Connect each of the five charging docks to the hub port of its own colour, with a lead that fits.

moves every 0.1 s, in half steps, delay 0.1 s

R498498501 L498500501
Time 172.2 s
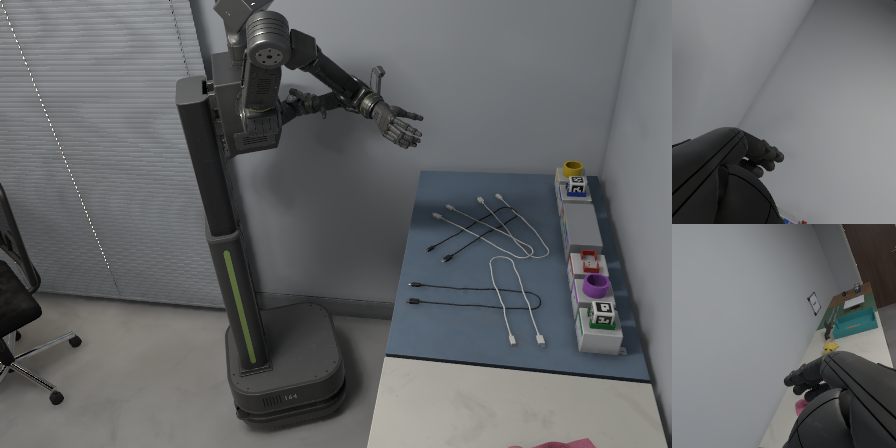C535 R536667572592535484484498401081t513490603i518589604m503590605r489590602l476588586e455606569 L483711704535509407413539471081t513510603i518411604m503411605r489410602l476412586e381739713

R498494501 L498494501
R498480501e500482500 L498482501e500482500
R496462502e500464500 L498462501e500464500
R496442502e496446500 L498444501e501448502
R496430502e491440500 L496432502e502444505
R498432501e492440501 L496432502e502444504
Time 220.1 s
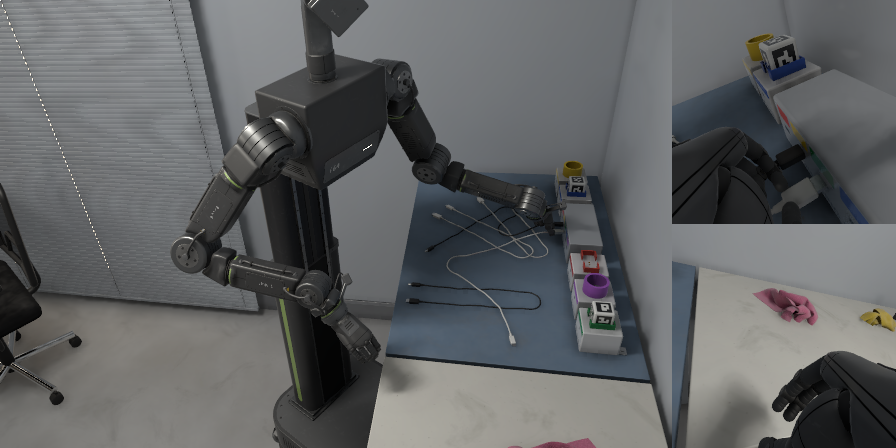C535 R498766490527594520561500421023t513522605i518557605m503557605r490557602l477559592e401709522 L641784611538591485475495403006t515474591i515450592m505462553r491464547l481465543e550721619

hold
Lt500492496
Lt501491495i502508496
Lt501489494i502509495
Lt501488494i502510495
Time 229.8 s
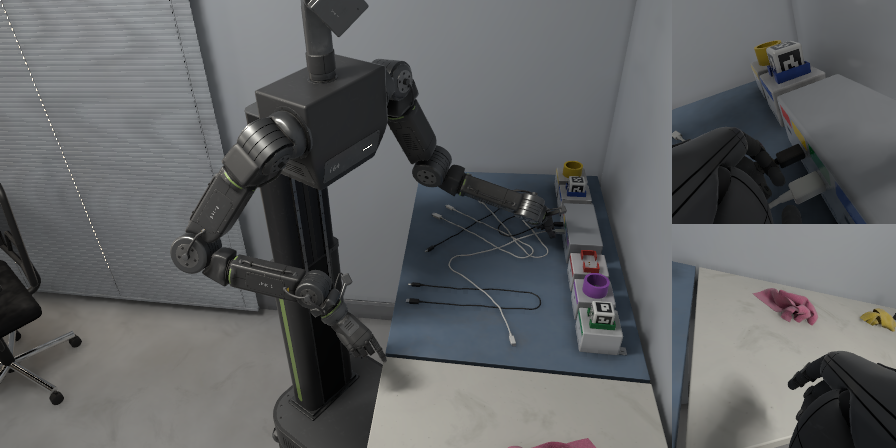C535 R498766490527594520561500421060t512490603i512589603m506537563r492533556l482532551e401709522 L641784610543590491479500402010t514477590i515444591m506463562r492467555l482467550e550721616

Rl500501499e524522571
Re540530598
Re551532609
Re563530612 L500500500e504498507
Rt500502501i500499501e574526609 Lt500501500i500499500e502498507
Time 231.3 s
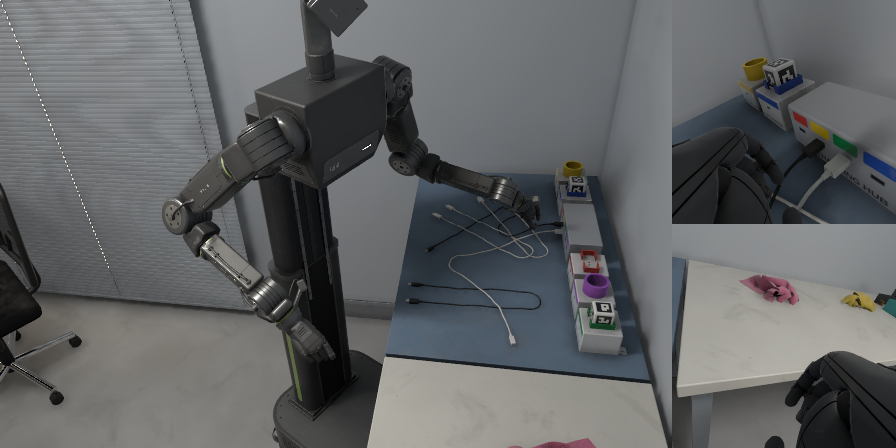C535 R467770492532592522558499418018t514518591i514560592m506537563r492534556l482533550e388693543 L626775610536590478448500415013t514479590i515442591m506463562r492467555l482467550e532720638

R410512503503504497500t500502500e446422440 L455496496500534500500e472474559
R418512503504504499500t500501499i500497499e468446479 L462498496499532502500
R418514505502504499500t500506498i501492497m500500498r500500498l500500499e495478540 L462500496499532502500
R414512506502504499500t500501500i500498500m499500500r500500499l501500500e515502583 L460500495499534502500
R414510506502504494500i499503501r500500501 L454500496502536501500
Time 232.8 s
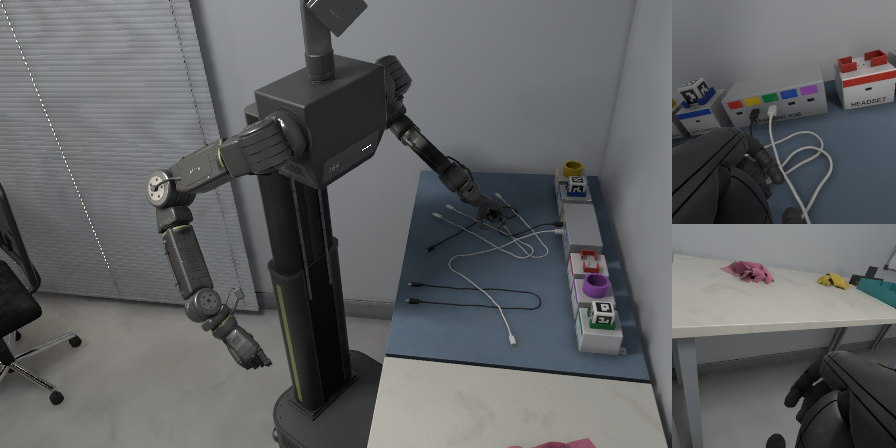C535 R435774494537590524554500416015t514520590i514559591m505537562r492534555l482533550e385685552 L594774606508592460402501482013t514479590i515442591m506463562r492467555l482467550e523698668

L438500492502550501500
L437500489502550501500
L437500489502550501500
L437500489502550501500
L439498490502550501500
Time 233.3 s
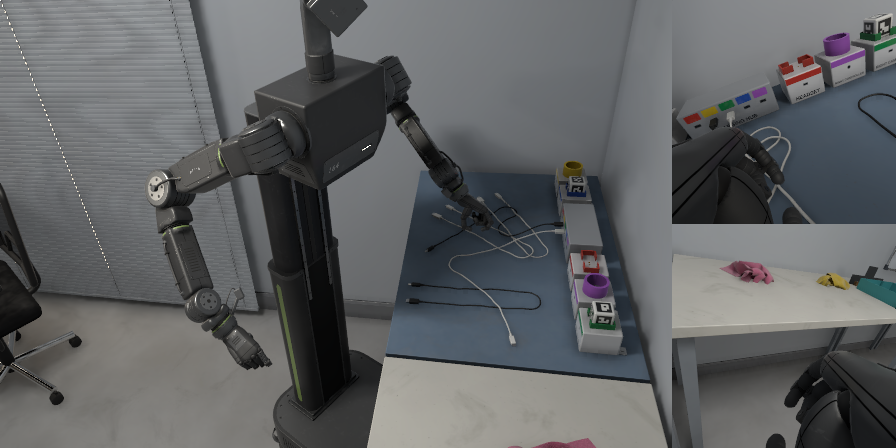C535 R435774494537590524554500416015t514520590i514559591m505537562r492534555l482533550e385685552 L580774605494592462401501517013t514479590i515442591m506463562r492467555l482467550e526689674

L437500489502550501500
L437500489502550501500
L437500489502552501500
L436500491502550501500
L439498490500550500500
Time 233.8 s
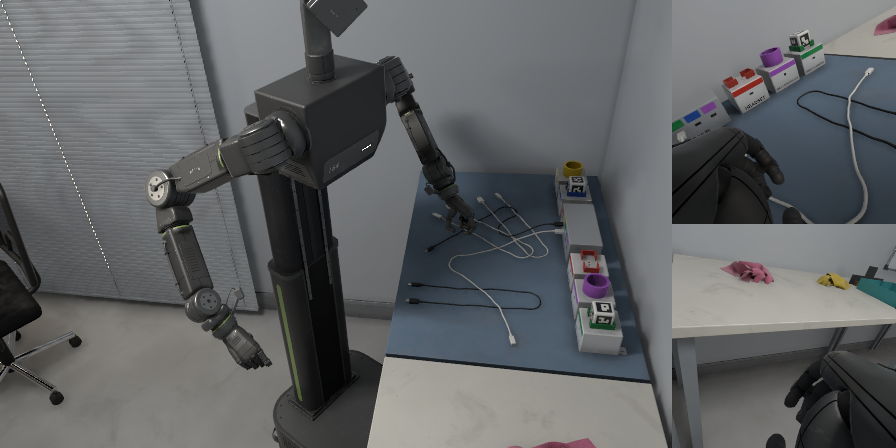C535 R435774494537590524554500416015t514520590i514559591m505537562r492534555l482533550e385685552 L567774603482593467413501549013t514479590i515442591m506463562r492467555l482467550e532682676

L439498490500550500500
L437498489500550500500
L437500489502552499500
L435500489502552499500
L437500489502552499500
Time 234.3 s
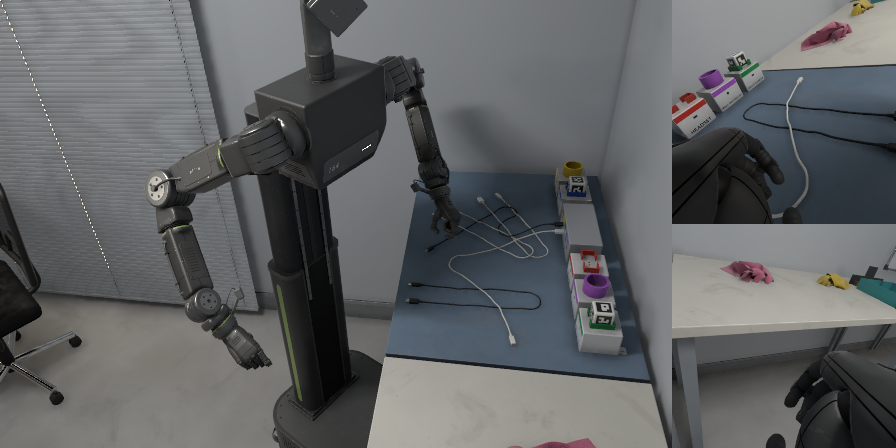C535 R435774494537590524554500416015t514520590i514559591m505537562r492534555l482533550e385685552 L554774601473593476435501576013t514479590i515442591m506463562r492467555l482467550e540677677

L437498487500550500500
L437498487500550500500
L439498488500548500500
L444500491501544498500
L454500494501536498500
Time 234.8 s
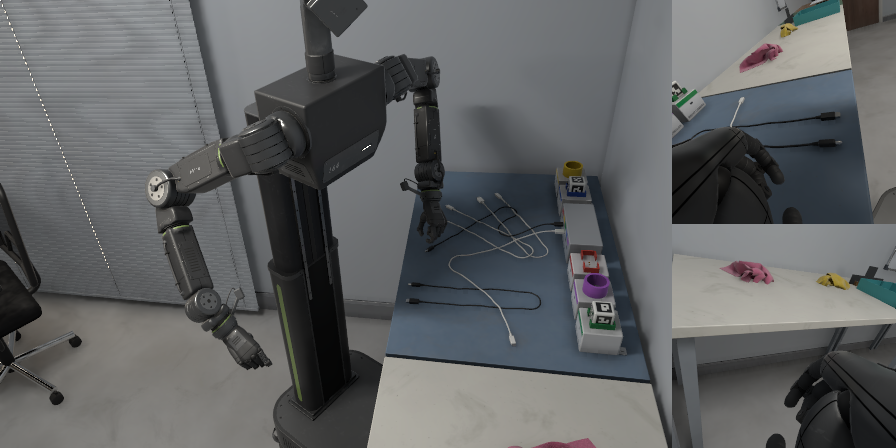C535 R435774494537590524554500416015t514520590i514559591m505537562r492534555l482533550e385685552 L540774599467594488468501595013t514479590i515442591m506463562r492467555l482467550e553676672

L466500495502528499500
L476498496502520501500
hold
hold
hold
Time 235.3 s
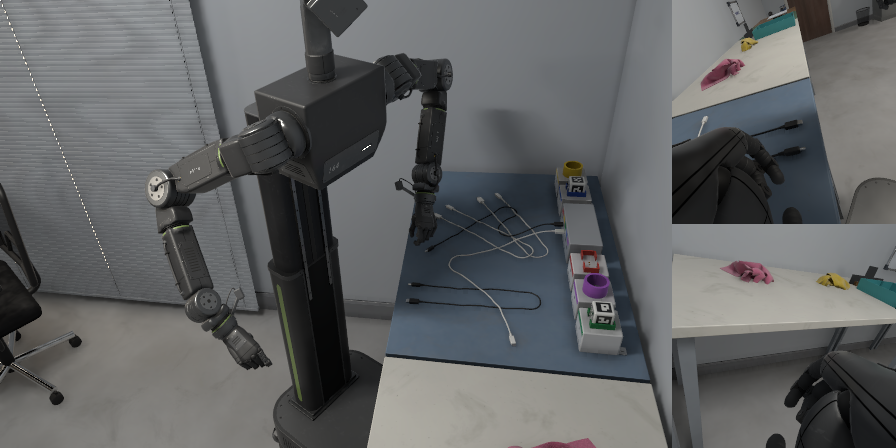C535 R435774494537590524554500416015t514520590i514559591m505537562r492534555l482533550e385685552 L534774599467594494483501599013t514479590i515442591m506463562r492467555l482467550e559676669

hold
hold
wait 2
L503500497
hold
hold
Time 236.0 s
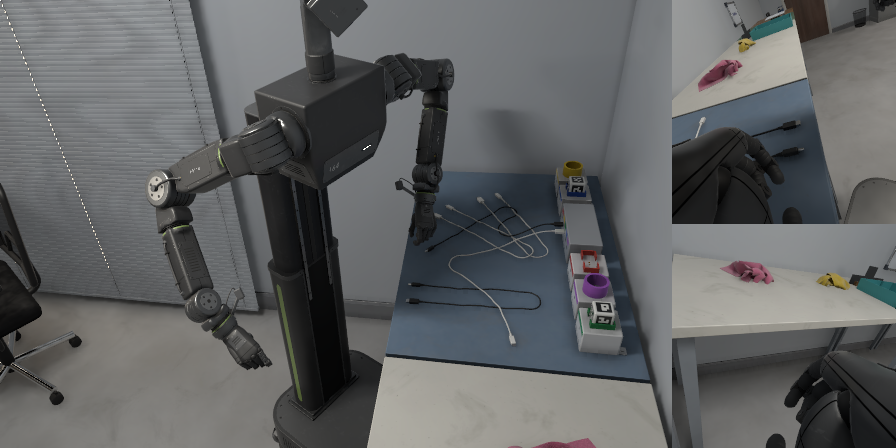C535 R435774494537590524554500416015t514520590i514559591m505537562r492534555l482533550e385685552 L534774599466594494484500599013t514479590i515442591m506463562r492467555l482467550e559676669

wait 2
B500500501
B499501506
B499502514
B498504523
B497505531
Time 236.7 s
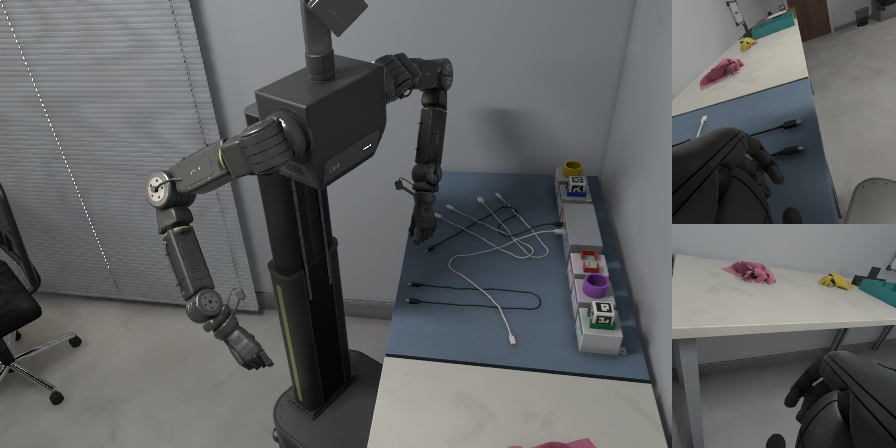C535 R436774494537590525555500417015t514520590i514559591m505537562r492534555l482533550e386685551 L534774600466594494482500598013t514479590i515442591m506463562r492467555l482467550e558676671

B496506539
B496507546
B495508553
B494509560
B494510567
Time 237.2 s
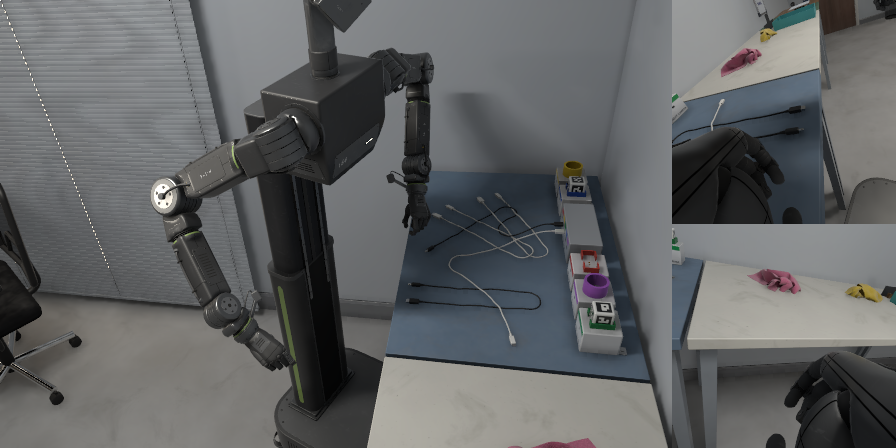C535 R452774493532590530568500427015t514520590i514559591m505537562r492534555l482533550e394685540 L531774614468594488466500594013t514479590i515442591m506463562r492467555l482467550e540676690

B494511572
B493512576
B492513580
B492513583
B492513585
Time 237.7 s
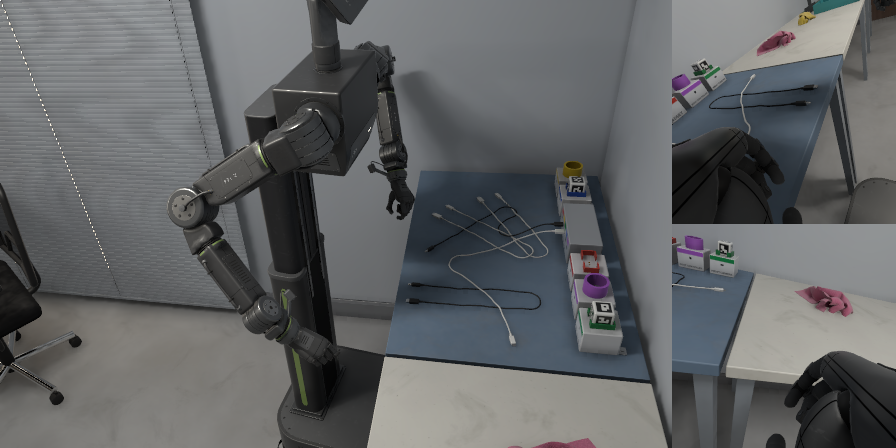C535 R474774497524590537584500446015t514520590i514559591m505537562r492534555l482533550e405685529 L522774633472594481444500583013t514479590i515442591m506463562r492467555l482467550e516676708

B491513587
B491513588
B491513587
B492513586
B492513584
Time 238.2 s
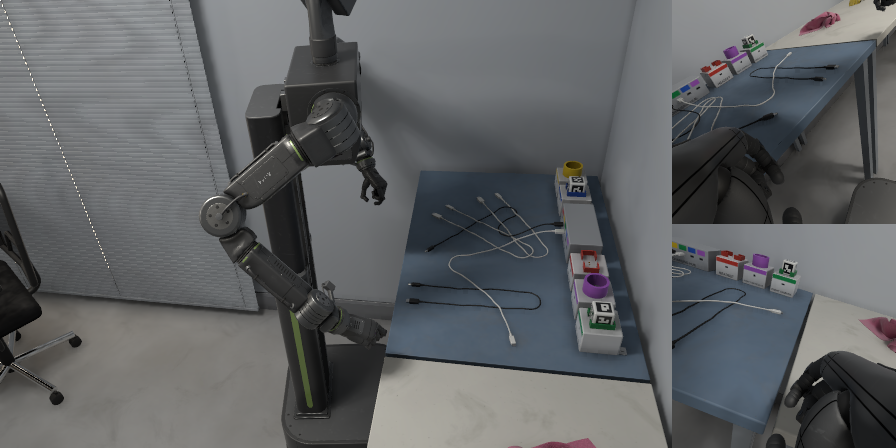C535 R500774509511590543597500474015t514520590i514559591m505537562r492534555l482533550e425685519 L504774654479594473422500562013t514479590i515442591m506463562r492467555l482467550e475676722

B492513581
B492512577
B493511573
B494510569
L501500498 B494510563
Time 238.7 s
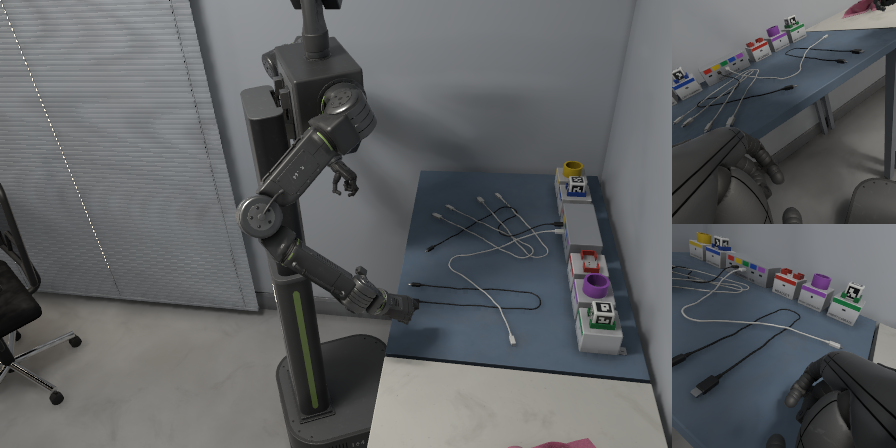C535 R521774529498590544600500505015t514520590i514559591m505537562r492534555l482533550e448685515 L480774668489594468406501535013t514479590i515442591m506463562r492467555l482467550e428676724

B495509556
B495508548
B496506541
B497505534
B498504526
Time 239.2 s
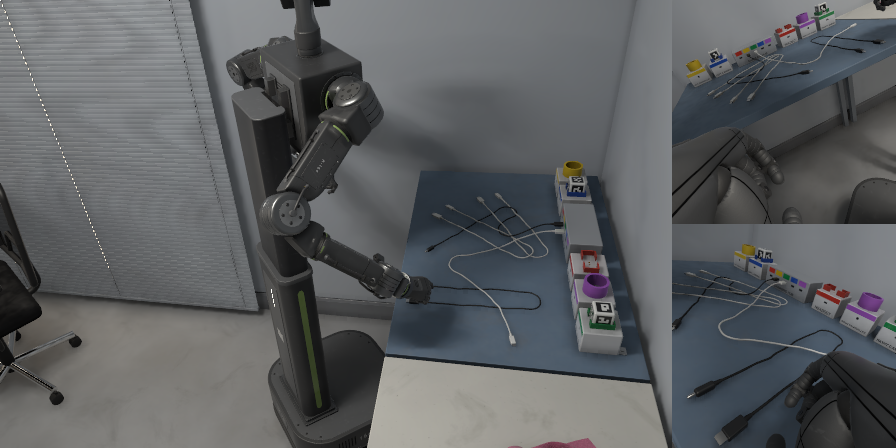C535 R530774544490590543597500523015t514520590i514559591m505537562r492534555l482533550e460685516 L465774672495594466402501517013t514479590i515442591m506463562r492467555l482467550e405676719

B499503517
B499501508
B503502507
B512508515
B524516530
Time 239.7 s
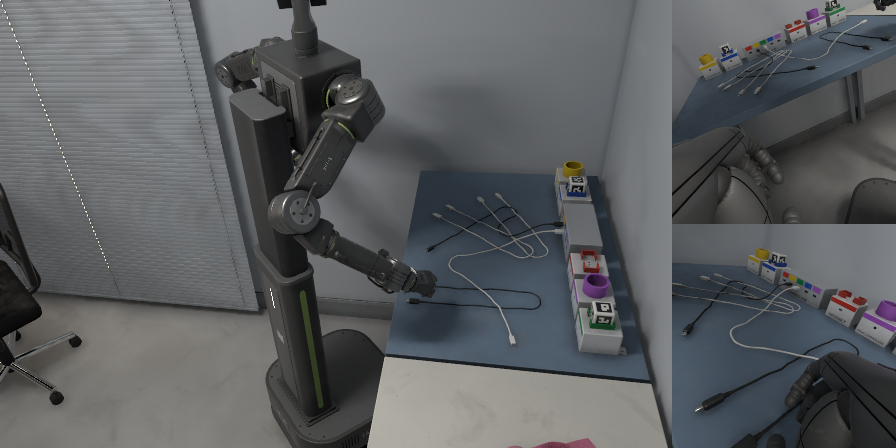C535 R532774548488590543596500527015t514520590i514559591m505537562r492534555l482533550e463685517 L461774673496594466401501513013t514479590i515442591m506463562r492467555l482467550e401676717

R504500508498500500500 B535523544
B543529556
B549534564
B553537570
B554538571
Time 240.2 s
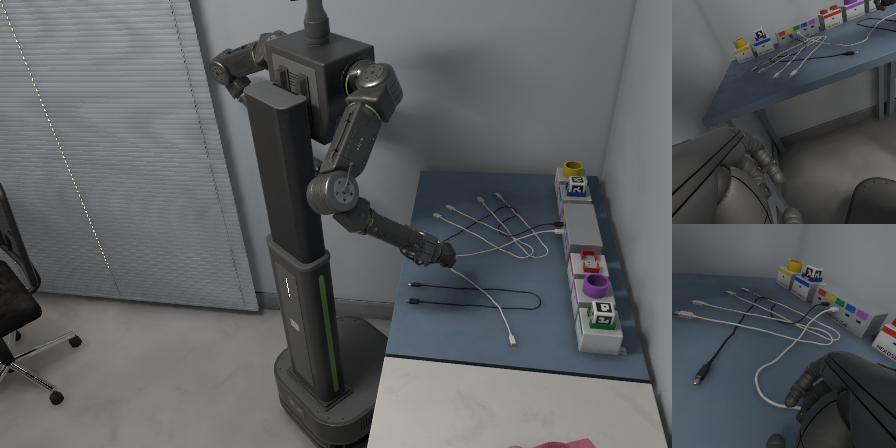C535 R550775580481590540590500543015t514520590i514559591m505537562r492534555l482533550e487685538 L460774693501594466400500496013t514479590i515442591m506463562r492467555l482467550e393676727

B553538570
B549535565
B543530557
B535524546
B526517533
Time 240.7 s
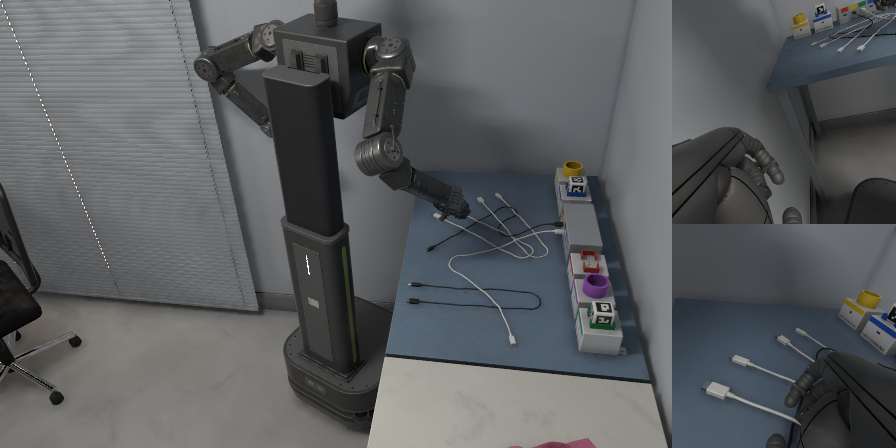C535 R565774633472590534578500563015t514520590i514559591m505537562r492534555l482533550e513685576 L451774720510594467404500473013t514479590i515442591m506463562r492467555l482467550e378676736

B514509518
hold
hold
hold
R502500501
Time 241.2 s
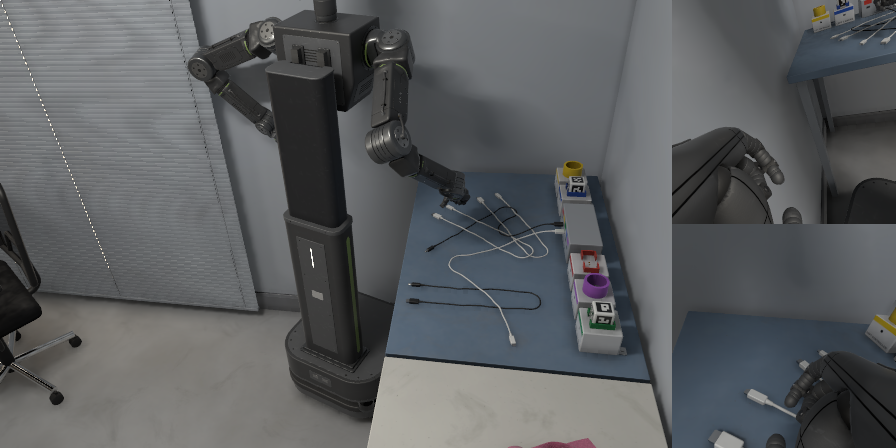C535 R567774645470590532574500568015t514520590i514559591m505537562r492534555l482533550e519685587 L447774726512594468406500467013t514479590i515442591m506463562r492467555l482467550e374676738

hold
hold
hold
hold
hold
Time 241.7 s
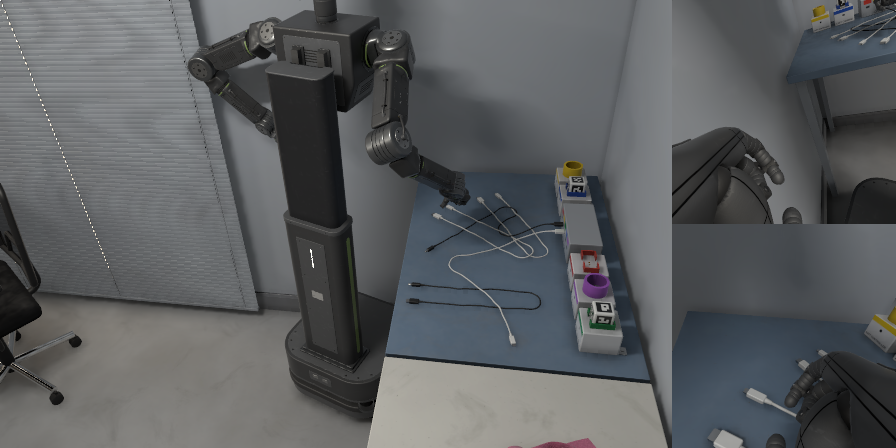C535 R567774646470590532574500568015t514520590i514559591m505537562r492534555l482533550e519685587 L447774726512594468406500467013t514479590i515442591m506463562r492467555l482467550e374676738

hold
hold
hold
E495500
E481500
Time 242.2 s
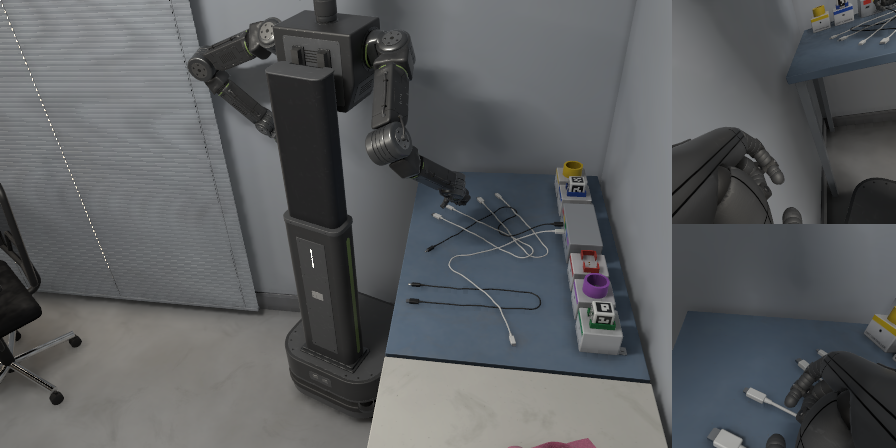C535 R567774646470590532574500568015t514520590i514559591m505537562r492534555l482533550e519685587 L447774726512594468406500467013t514479590i515442591m506463562r492467555l482467550e374676738

E459500
E432500
E405500
E380500
E359500
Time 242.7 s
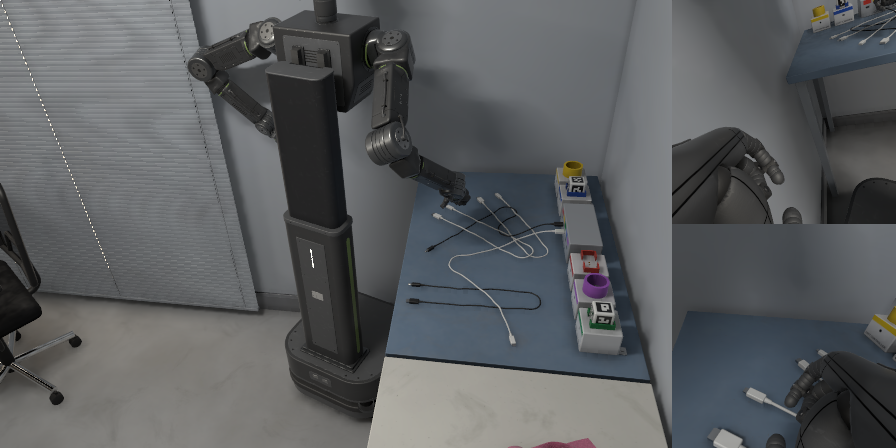C535 R567774646470590532574500568015t514520590i514559591m505537562r492534555l482533550e519685587 L447774726512594468406500467013t514479590i515442591m506463562r492467555l482467550e374676738

E341500
E328500
E319500
E316500
E318500
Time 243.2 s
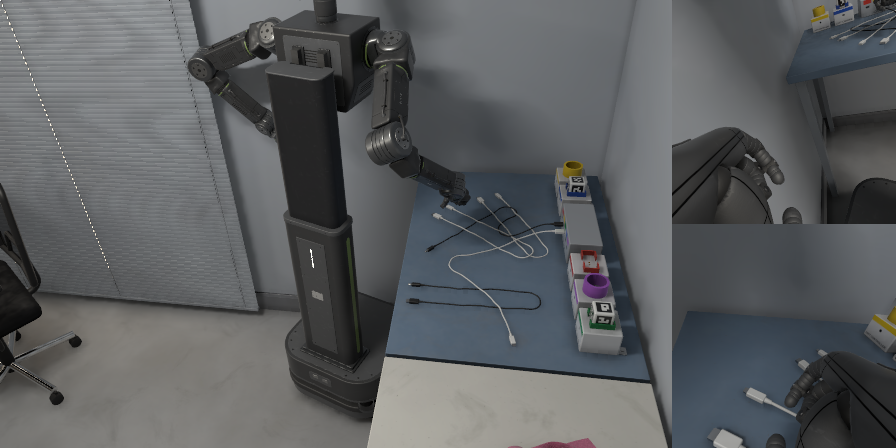C535 R567774646470590532574500568015t514520590i514559591m505537562r492534555l482533550e519685587 L447774726512594468406500467013t514479590i515442591m506463562r492467555l482467550e374676738

E325500
E337500
E353500
E373500
E398500
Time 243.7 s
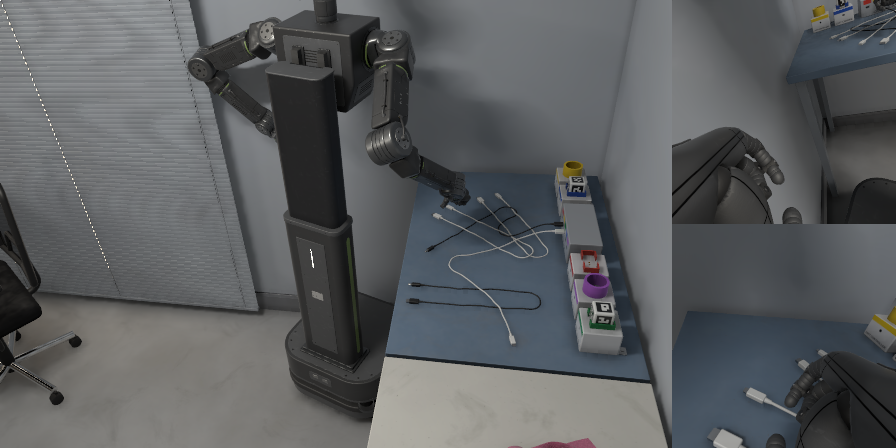C535 R567774646470590532574500568015t514520590i514559591m505537562r492534555l482533550e519685587 L447774726512594468406500467013t514479590i515442591m506463562r492467555l482467550e374676738

E425500
E454500
hold
hold
hold
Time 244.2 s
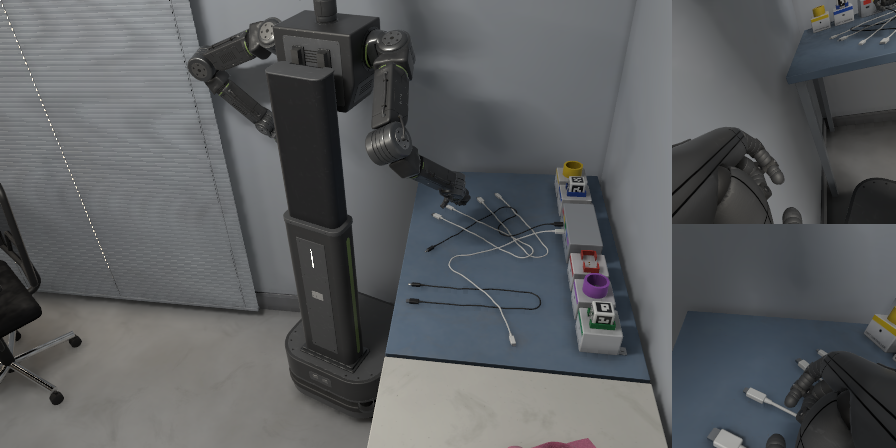C535 R567774646470590532574500568015t514520590i514559591m505537562r492534555l482533550e519685587 L447774726512594468406500467013t514479590i515442591m506463562r492467555l482467550e374676738

hold
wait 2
R498522484500508500500
R497544469500514500500
R495554462500518500500
R496548465500516500500
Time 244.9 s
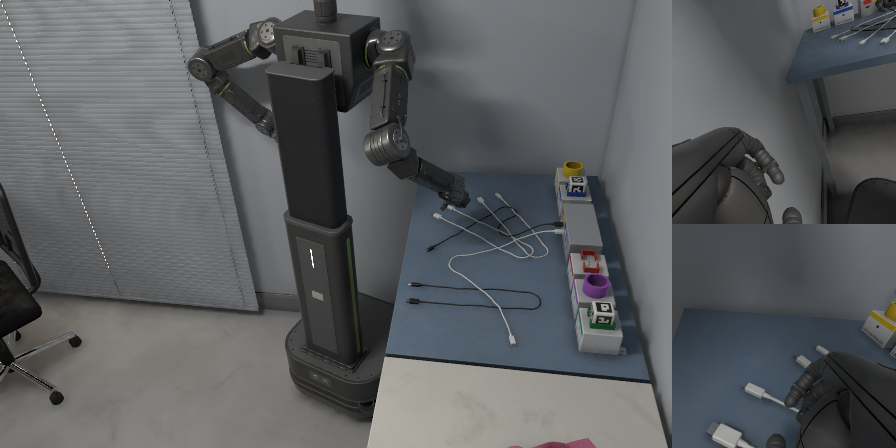C535 R567777644471590533576500565015t514520590i514559591m505537562r492534555l482533550e517687589 L447774726512594468406500467013t514479590i515442591m506463562r492467555l482467550e374676738

R496532476
hold
hold
R502502499
hold
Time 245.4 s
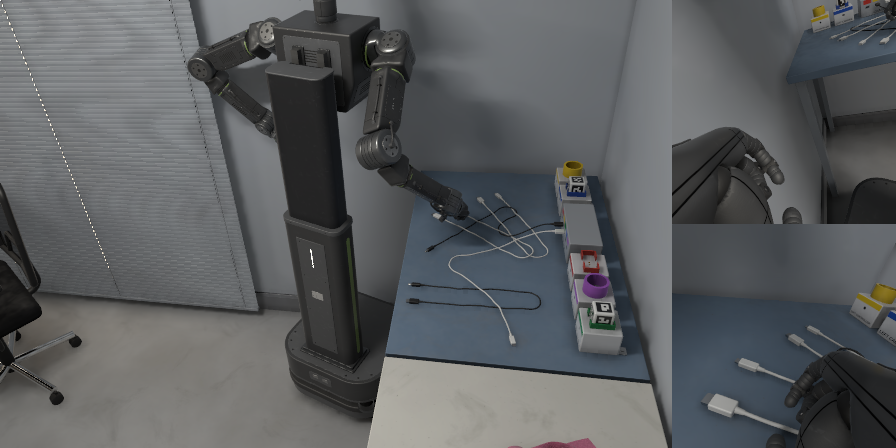C535 R566783639474590536580500560015t514520590i514559591m505537562r492534555l482533550e513692593 L447774726512594468406500467013t514479590i515442591m506463562r492467555l482467550e374676738

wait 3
R503500501
hold
hold
R495500523500492500500
R490500544500486500500
R486500556500482500500
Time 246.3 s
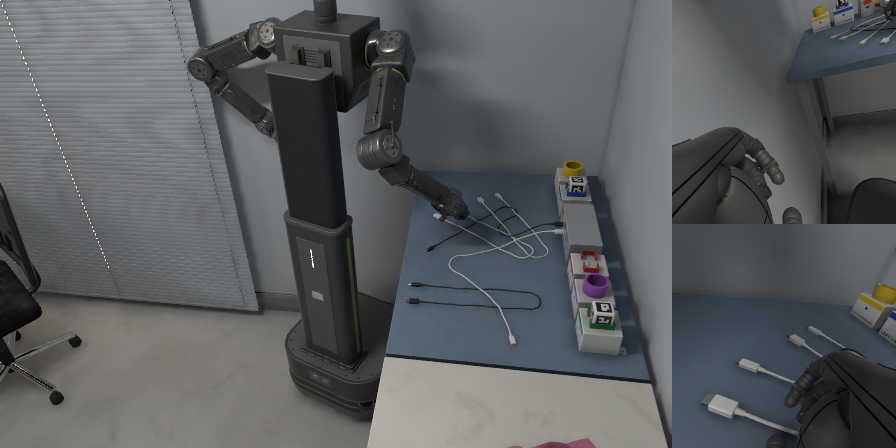C535 R566783641473590535579500561015t514520590i514559591m505537562r492534555l482533550e513692592 L447774726512594468406500467013t514479590i515442591m506463562r492467555l482467550e374676738

R488500551500484500500
R493498534500488500500
hold
hold
R501500502
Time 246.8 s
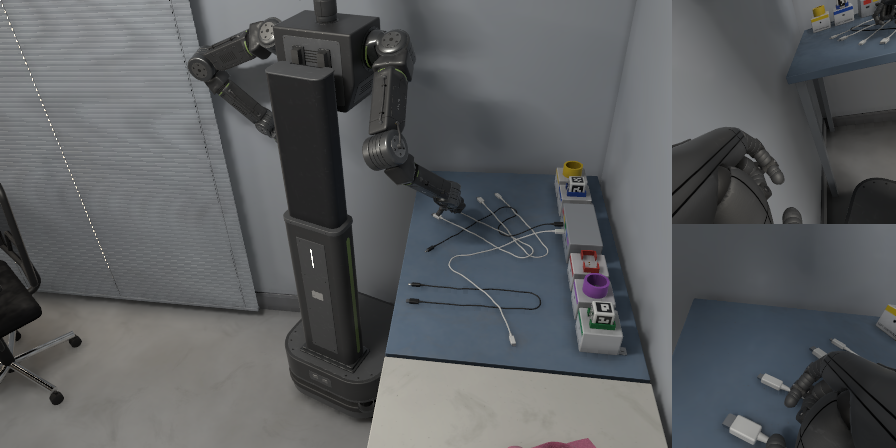C535 R564783648470590532573500568015t514520590i514559591m505537562r492534555l482533550e517692592 L447774726512594468406500467013t514479590i515442591m506463562r492467555l482467550e374676738

hold
hold
R498512505
R494524508
R488538515
R485548518500498500500
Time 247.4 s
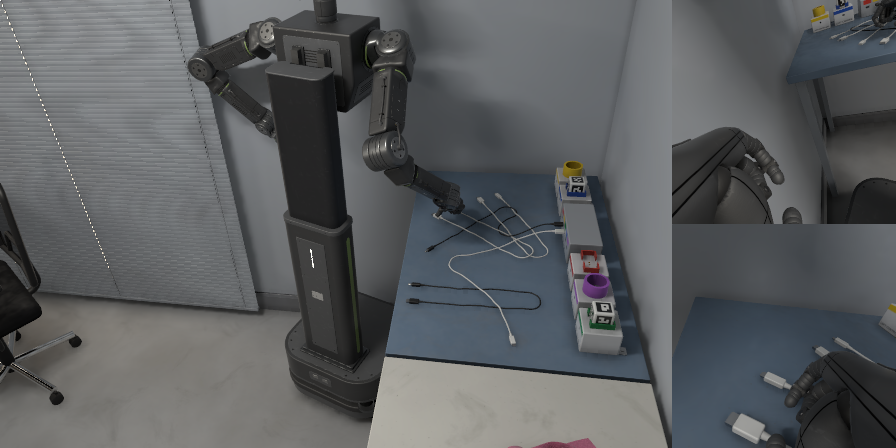C535 R563786649470590532573500568015t514520590i514559591m505537562r492534555l482533550e516695594 L447774726512594468406500467013t514479590i515442591m506463562r492467555l482467550e374676738

R485546518
R488538515
R493526509
R496516506e506508504
Re508502499
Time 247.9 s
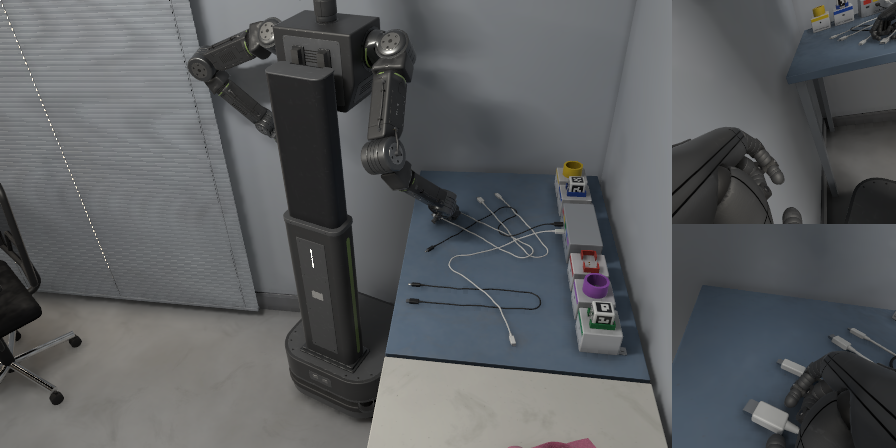C535 R561793652470590532572499569015t514520590i514559591m505537562r492534555l482533550e516700598 L447774726512594468406500467013t514479590i515442591m506463562r492467555l482467550e374676738

hold
hold
R501504502
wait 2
Rt501504501i501496501
R501502502
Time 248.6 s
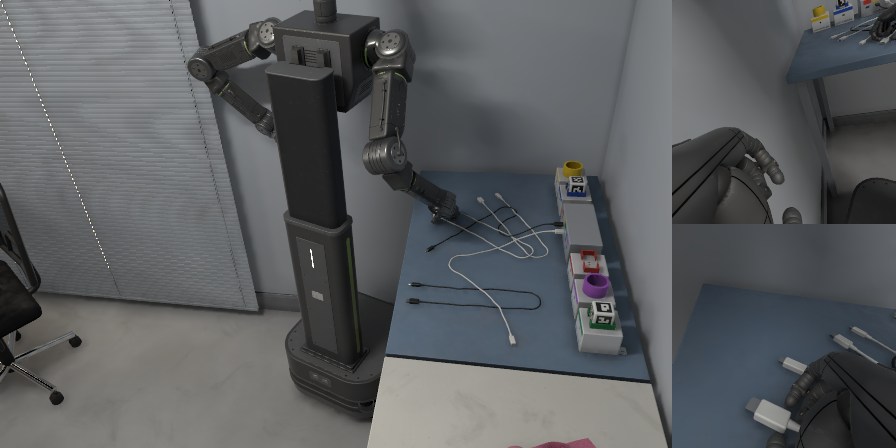C535 R561793652470590532572500569015t514520590i514559591m505537562r492534555l482533550e517700597 L447774726512594468406500467013t514479590i515442591m506463562r492467555l482467550e374676738

Ri500495501
Rt500503500i500495500
Ri500495500
R500500500t499502500i500495500
Rt499503500i500497500
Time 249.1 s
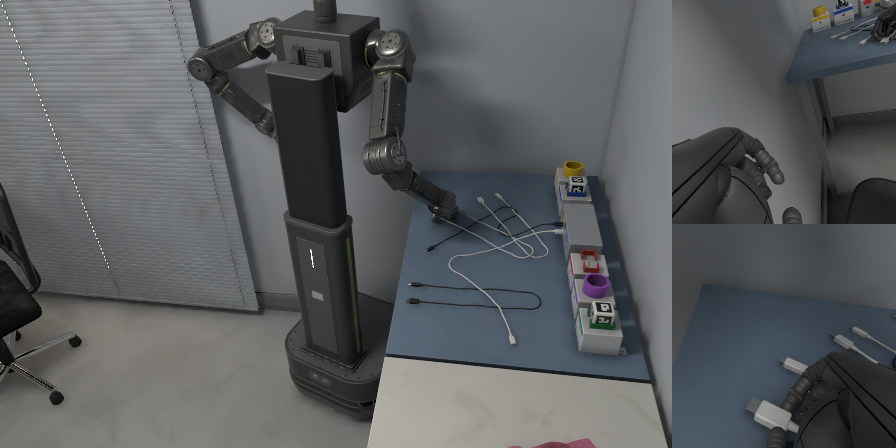C535 R561793652470590532572500569007t515525590i515551592m505537562r492534555l482533550e517700597 L447774726512594468406500467013t514479590i515442591m506463562r492467555l482467550e374676738

R502502499t500501499i501498499l500500499
Rt500504498i501495497m500500497r500500498l500500498
Rt500505497i501494496l501500498
Rt500503499i500497498r500500497l501501498
Ri501496499m500500497l501500498
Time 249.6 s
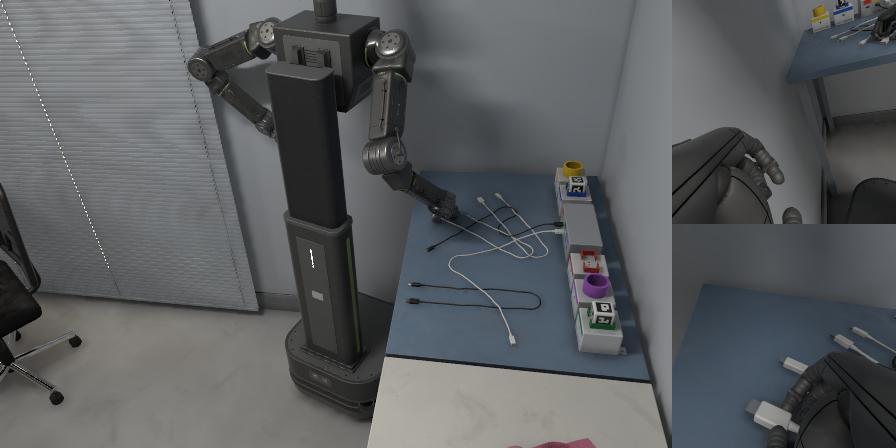C535 R561793652470590532572500569006t515525590i515550591m505537560r492534554l482533549e516700597 L447774726512594468406500467013t514479590i515442591m506463562r492467555l482467550e374676738

Rr500500498l500500498
Rm500500497r500500498l500500498
Rm500500497r500500498l500500498
Rr500501498l500501498
hold
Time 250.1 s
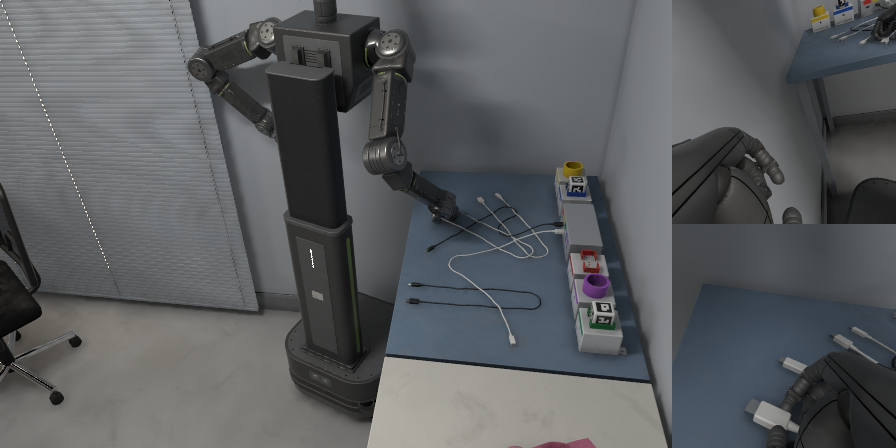C535 R561793652470590532572500569005t515525590i516550592m506537555r492535549l482534545e516700597 L447774726512594468406500467013t514479590i515442591m506463562r492467555l482467550e374676738

R501502502
hold
Rt500503499r500501499
Rt500504499i500495498m500501499l500500499
Rt500505498i500494497r500501498l500501499
Rt500506498i501493497m500501499
Rt500507497m500500499
Rt501508497i502492496l500500499
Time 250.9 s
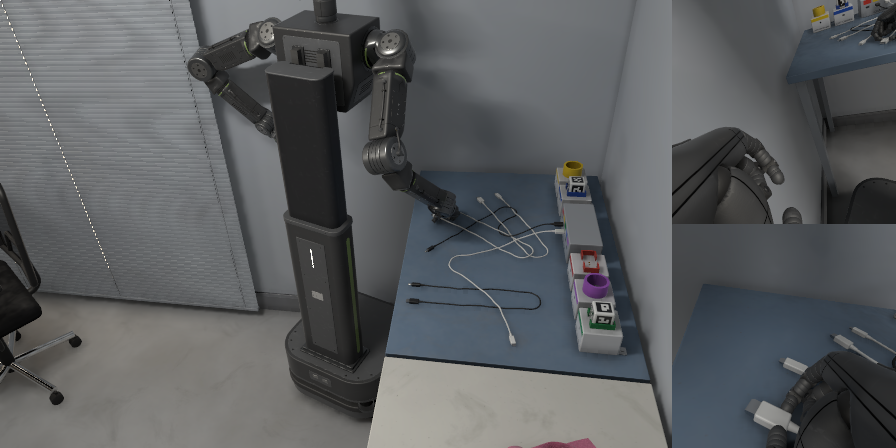C535 R561793652470590532572500569006t515525590i515550592m505538554r492536548l482535543e516700597 L447774726512594468406500467013t514479590i515442591m506463562r492467555l482467550e374676738

hold
Ri501492496
R500502500t500508497
R503500501t500510496i501490495
Rt501513494i502488493e513494493
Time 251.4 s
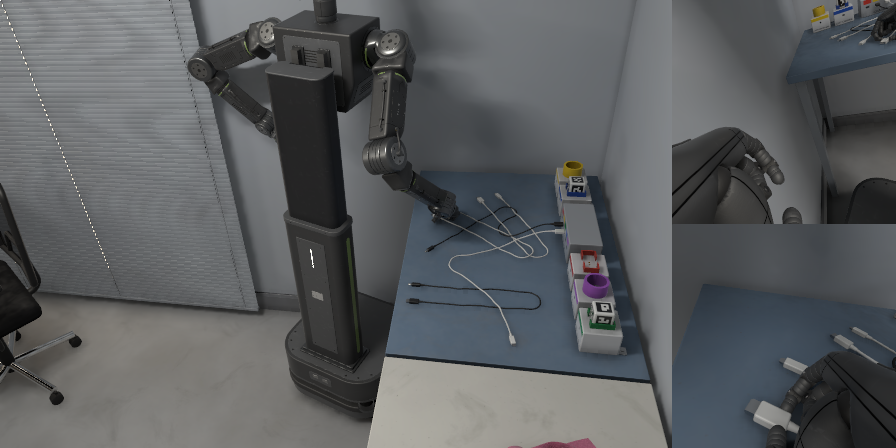C535 R561793652470590532572500569006t515526590i515550592m506538553r492536547l482535543e516700597 L447774726512594468406500467013t514479590i515442591m506463562r492467555l482467550e374676738

Re524488485
R502496499t501512495i502489494e529482479
R500482500500506500500t501507497i500492496m500500499r499501499e519474476
R500466500500514500500t501506498i499493497e503466473
R500452500500528500500e488456472
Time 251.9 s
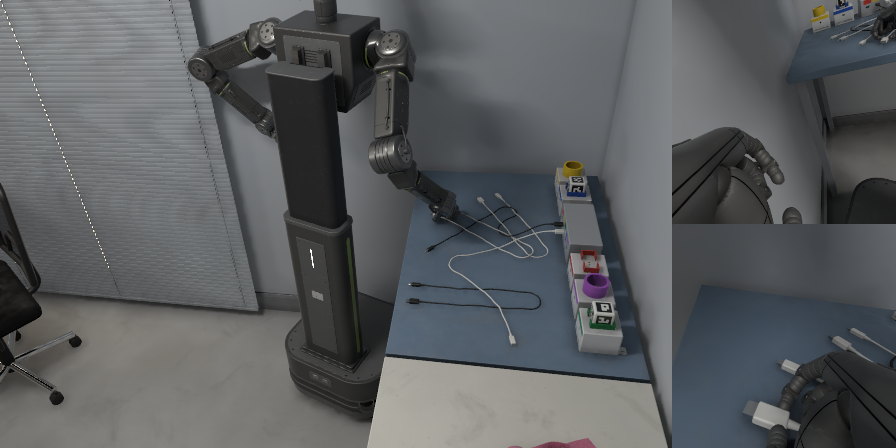C535 R561792652471590532573500568005t515526590i517550592m506538553r491536547l482535543e520697595 L447774726512594468406500467013t514479590i515442591m506463562r492467555l482467550e374676738

R503446503500540500500e485452469
R510444505500548500500i500493496
R518446508502548499500t501507497i501492496
R522456509502540499500t501509496i501491495e517464477
R522470509502532499500t501510495i502489494e501482491
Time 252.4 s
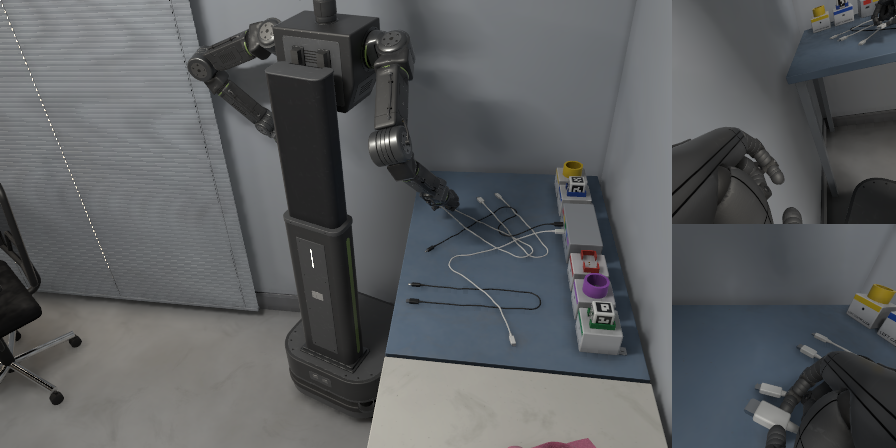C535 R563781653481590539589499546006t516526591i516550592m506538552r491537547l481535543e520688588 L447774726512594468406501467013t514479590i515442591m506463562r492467555l482467550e374676739

R520480508501526502500t501511495e485496501
R517484505499524503500t501507497i501493496e474502505
R522482509499530503500e473508508
R533482514500538500500e479514512
R545484520500546500500
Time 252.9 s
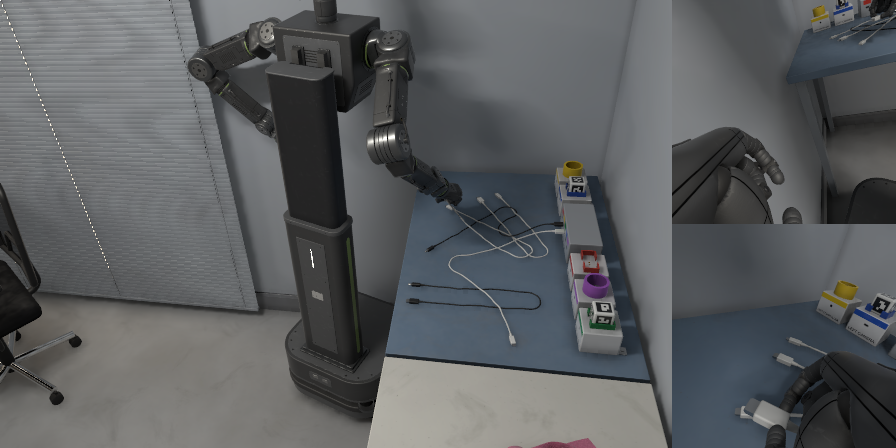C535 R568777655489590542597500525006t516526590i516550592m506538552r491537547l481535543e518686588 L447774726512594468406500467013t514479590i515442591m506463562r492467555l482467550e374676738

R552488522500550500500
R557492522500550500500
R556496520500550500500
R557498518499550498500
R556500514499552498500e493554541
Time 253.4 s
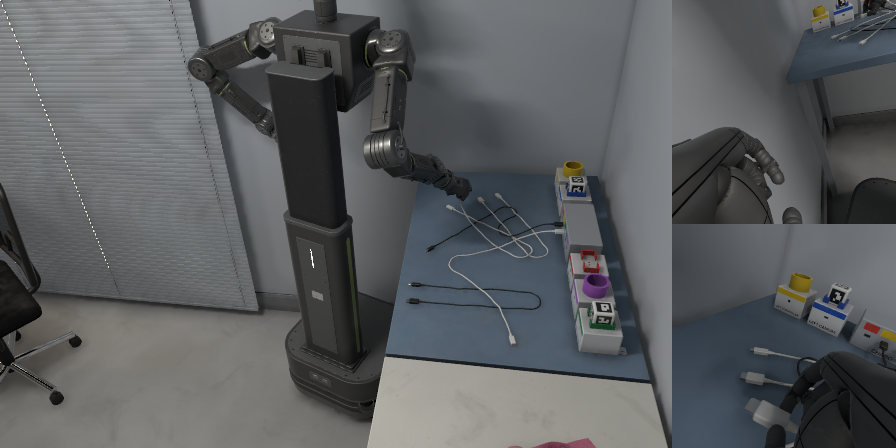C535 R578775658502590544600500495006t516526590i516550592m506538552r491537547l481535543e517692592 L447774726512594468406500467013t514479590i515442591m506463562r492467555l482467550e374676738

R558502509499552498500e507550536
R558502502500552500500t500508497i501491496
R559502498500552500500t500510496i501490495
R559504492500552500500t500508497i501492496e518544538
R557504486500552500500t500507497i501493496e522542537
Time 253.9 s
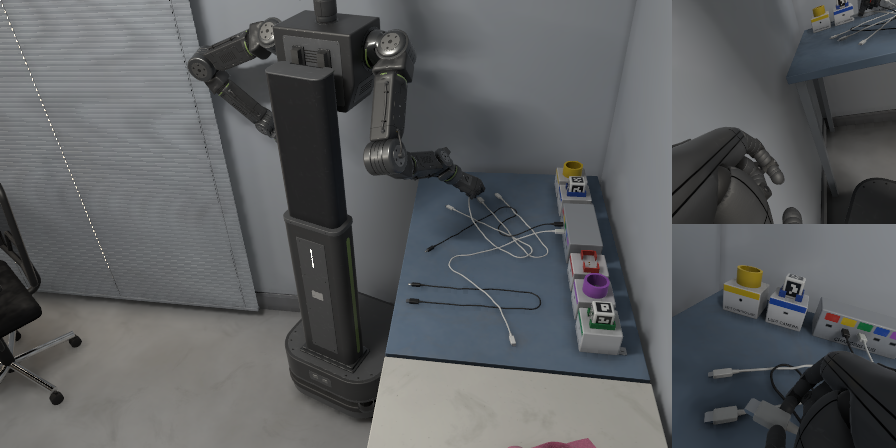C535 R590775659518590540592500460006t516526591i515550592m506538552r491537547l481535543e517702599 L447774726512594468406500467013t514479590i515442591m506463562r492467555l482467550e374676738

R555504482498550501500e521540539
R555504476498550501500t501508496i502492495e502546552
R552504473498550501500t501507497i502493496
R549504472499552498500t501508496i502492495
R548506468499552498500t500510496i501490495
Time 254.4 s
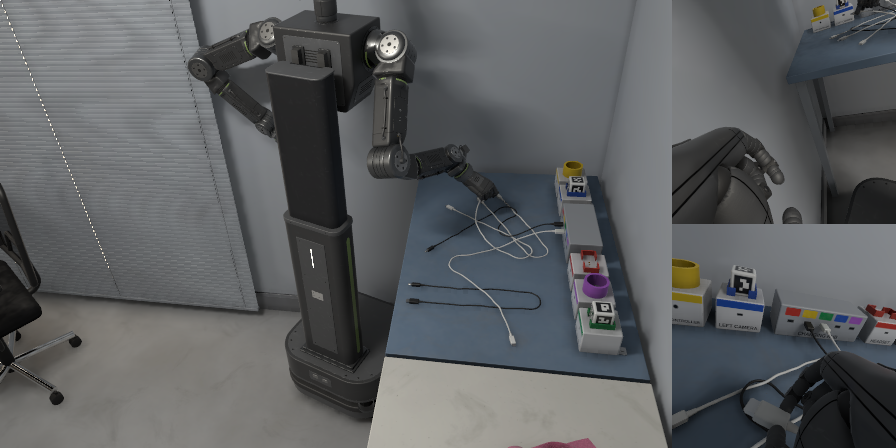C535 R601776655530590531573500431006t516525591i516550592m506538552r491537547l481535543e519710608 L447774726512594468406500467013t514479590i515442591m506463562r492467555l482467550e374676738

R547506466499552498500t500511495i501489494
R546506462498552501500t501513494i502488493
R546506462498552501500t501514493i503487491
R544504463498552501500
R545504465500552500500i502486491
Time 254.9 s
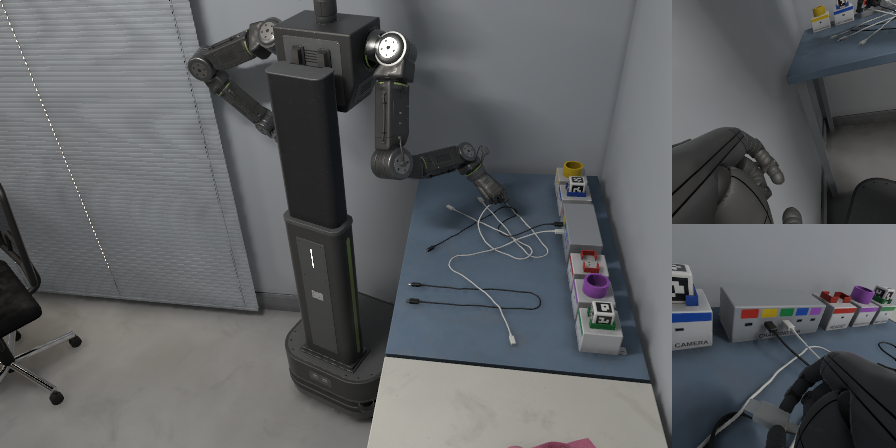C535 R611777647539590519544499410006t516526591i516550592m506538552r491537547l481535543e522718619 L447774726512594468406500467013t514479590i515442591m506463562r492467555l482467550e374676738

R547504464500550500500e537530563
R547506464500550500500e537532580
R547508464498552501500e537532597
R547508466498552501500e542530610
R548508468498552501500e553522613
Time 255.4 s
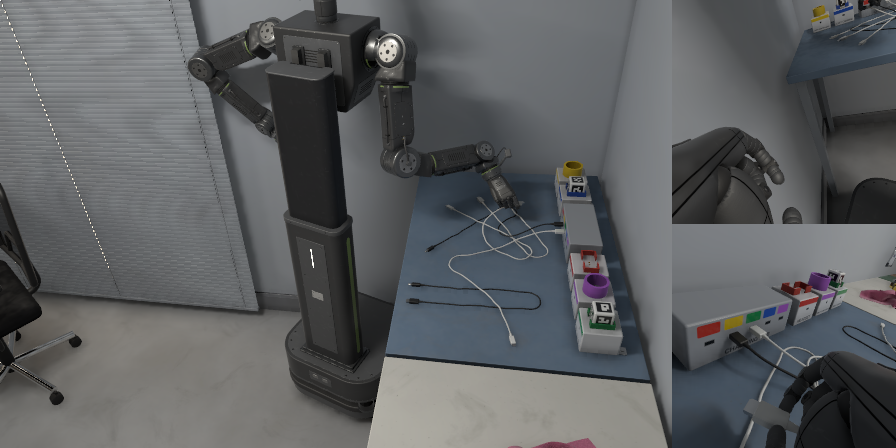C535 R620778640543590504511499401005t516526591i516550592m506538552r491537547l481535542e529724632 L447774726512594468406500467013t514479590i515442591m506463562r492467555l482467550e374676738

R552512467498550501500e568514605
R556514465500548500500e582502594
R564520464500538500500e591492576
R571524466e594484560
R570524471e586480539
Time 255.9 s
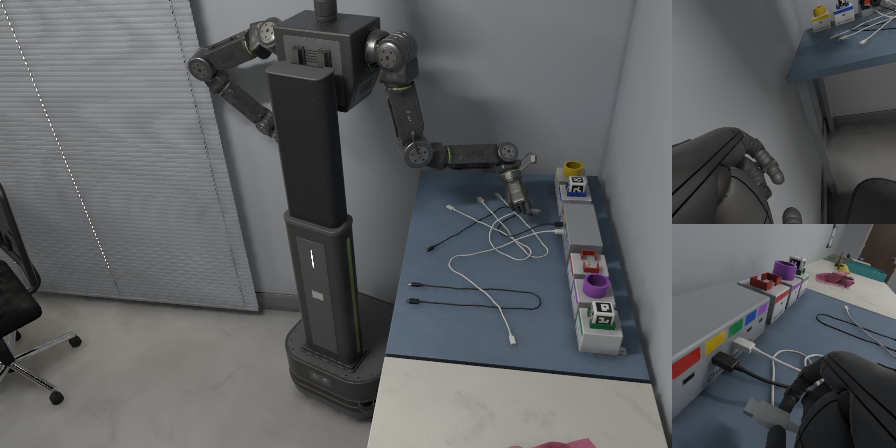C535 R631781633542590490479499402005t515526591i516550592m506538552r491537547l481535542e542726652 L447774726512594468406500467013t514479590i515442591m506463562r492467555l482467550e374676738

R558522479
R540514486
R523508492
Rt502514494i502487492
Rt502509496i501490495
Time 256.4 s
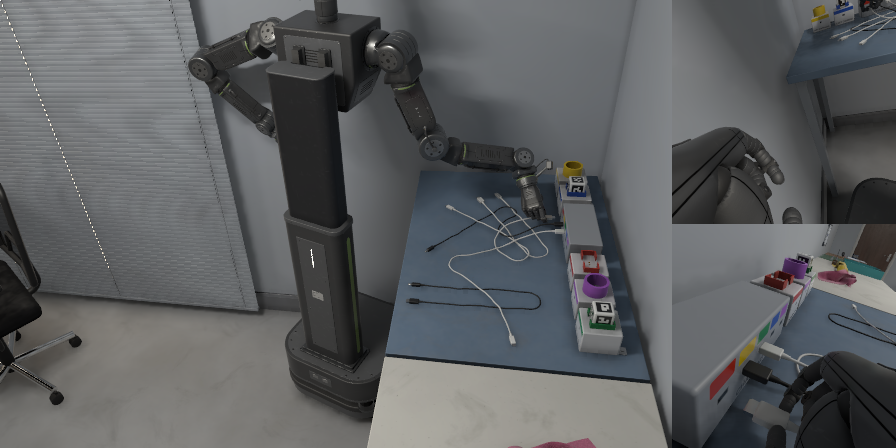C535 R640785629542590489477499403006t516526591i515550592m506538552r491537547l481535542e556723656 L447774726512594468406500467013t514479590i515442591m506463562r492467555l482467550e374676738

Rt501507497i501493496
hold
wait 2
R497498499
R497498497
hold
